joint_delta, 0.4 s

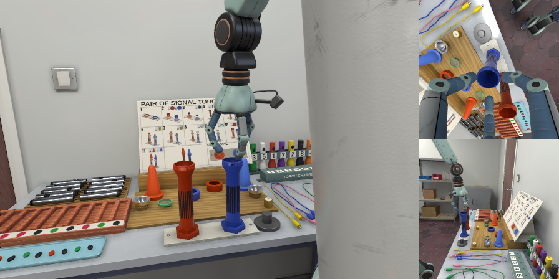R joints -1 10 133 -5 22 -102, 356 0 214, 12 -3 -99, -30 95 -6, 49, tips 0 -33 147, 28 16 147, -28 17 146. Torso joints 272. Base. Camera -134 303 351, 88 -43 -19, -45 -89 -3

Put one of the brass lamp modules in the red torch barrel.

R473532420505564496499t500500500i500500500m501499500 B500500500
